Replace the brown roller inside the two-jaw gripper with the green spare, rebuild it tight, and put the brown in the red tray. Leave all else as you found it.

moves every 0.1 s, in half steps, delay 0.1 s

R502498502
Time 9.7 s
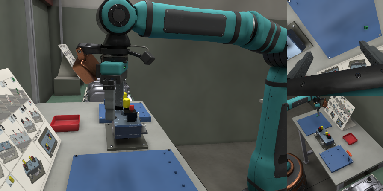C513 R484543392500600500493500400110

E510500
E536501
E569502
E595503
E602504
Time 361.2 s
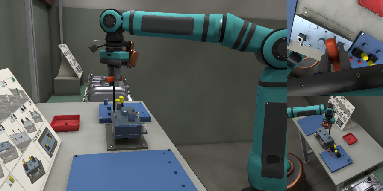C513 R474540464500600500420500559017

R511466492500446500500
R517472489500416500500
R521482489500388500500
R523488487501374502500
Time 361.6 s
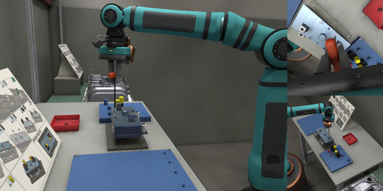C513 R476535463500600500401500517017

R524492486500366500500
R524492485500364500500
R524492485500364500500
R524494487499364502500
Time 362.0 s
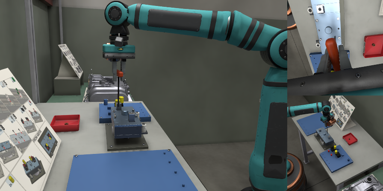C513 R479534460500600501415500447017

R524494486499364502500
R524494485500364500500
R524492485500364500500
R525492486500364500500
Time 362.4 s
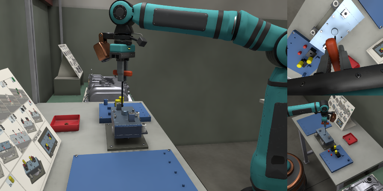C513 R483533458499600500493500400017

R525494486500364500500
R524494485500364500500
R524494485500364500500
R523492486500364500500
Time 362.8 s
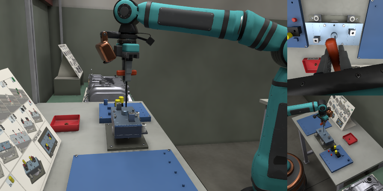C513 R487532456499600500561500421017

R524494487500364500500
R523494487500364500500
R524494486500364500500
R524492486502364500500
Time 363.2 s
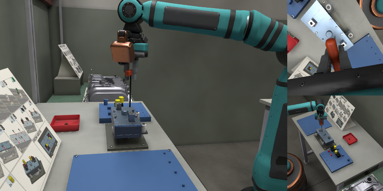C513 R491532453499600499600501503017

R524492487502364500500
R524494487502368500500
R519496489500388500500
R516496489500414500500
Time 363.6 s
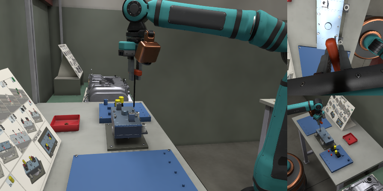C513 R495531451499600500573501568017

R510496493500450500500
hold
hold
R503498501502500499500
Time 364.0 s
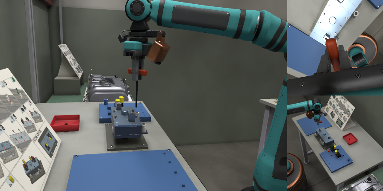C513 R496531450499600500550501587017

hold
R503498501500498500500
hold
hold
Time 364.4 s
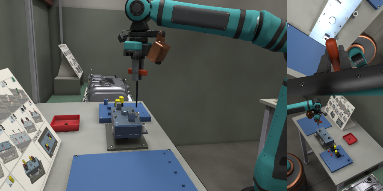C513 R496531450500600500549500587017

hold
R500512500
R500526500500502500500
R500536500
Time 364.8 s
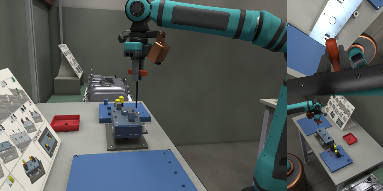C513 R496533450500600500549500587017

R500532500
R502526499
R502518499
R502510499
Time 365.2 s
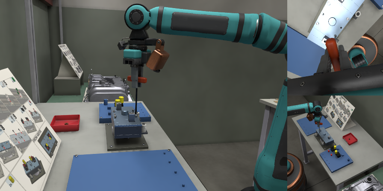C513 R496539450500600500550500587017

hold
R502500499500500500500
hold
hold
R502498499500544500500
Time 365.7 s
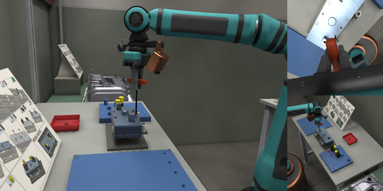C513 R496539450500600500550500587017

R502498499500590500500
R502498499500624500500
R503498500499630501500
R502498501499630502500
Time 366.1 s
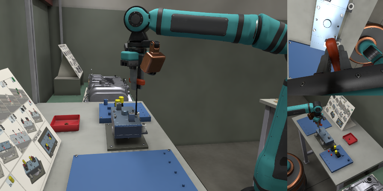C513 R496539450500600500586499550017

R502498501499630502500
R502498500500630500500
R502498500500630500500
R502498500500630502500
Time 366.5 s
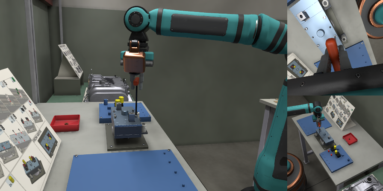C513 R496539450500600500596500473017

R502498499501630502500
R502498499500630500500
R501498499500630500500
R503498499500630500500
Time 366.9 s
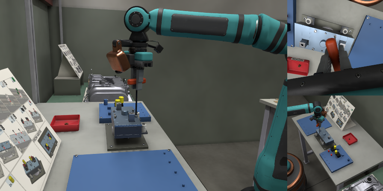C513 R496539450500600500548500412017

R503498499499630502500
R502498500500630502500
R502498500500630500500
R502498500500630500500
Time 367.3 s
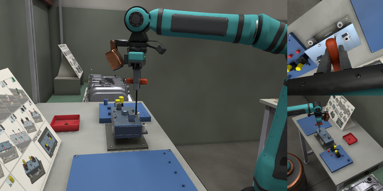C513 R496539450500600500470500405017

R502498499500632500500
R502498499501632502500
R501498499500630500500
R501498498500630500500
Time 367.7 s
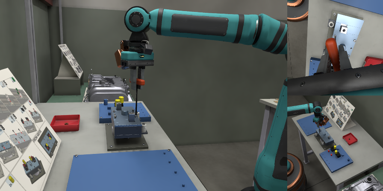C513 R496539450500600500406500465017

R503498499500630500500
R502498498500632502500
R502498500500630502500
R502498500498630500500
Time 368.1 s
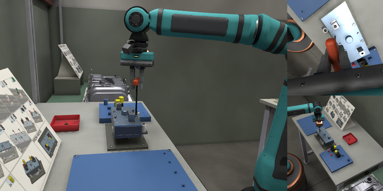C513 R496539450500600500406500534017

R502498499498630501500
R502498499498632501500
R501498499500632500500
R501494498500610500500
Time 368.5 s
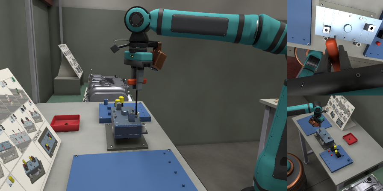C513 R496539450500600500459499591017

R500490500498568499500
R502486500498506502500
R502486500498442502500
R502492500500396502500
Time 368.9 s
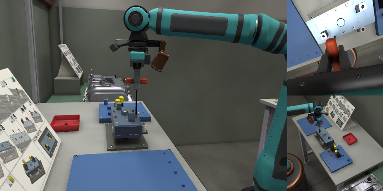C513 R496538450500600500492500600017

R502498500502372500500
R502500501502368501500
R503498499500366500500
R501498499500366500500
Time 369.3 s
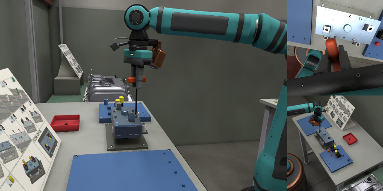C513 R496538450500600500425500567017

R502498499500366500500
R502498499501366502500
R502498500500366502500
R502496500500366500500
